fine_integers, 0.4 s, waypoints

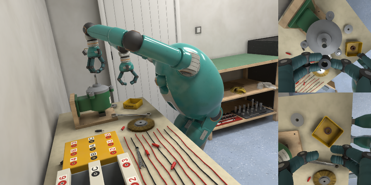R 351 -51 960, -1 -1 -100, -100 3 1, 22, tips 0 -20 130, 12 19 131, -12 19 131. L 531 20 1080, -1 0 -100, -76 -65 1, 14, tips 0 18 129, 12 -13 131, -12 -13 131. Base. Camera 614 1166 1282, -25 -92 -29, -95 29 -12
35119,-5128,95985,21740,-22509,40,2225,0,-2019,12988,1151,1916,13054,-1152,1917,13075,53065,1975,108029,28538,-13038,-150,1406,0,1817,12884,1152,-1283,13094,-1151,-1315,13104,0,0,0

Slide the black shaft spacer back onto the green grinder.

35081,-5099,96005,21745,-22509,42,2273,0,-2019,12987,1152,1957,13069,-1152,1953,13071,54158,863,108018,28834,-13144,524,9,0,1147,12559,1152,-689,12755,-1151,-622,12699,-2,2,0
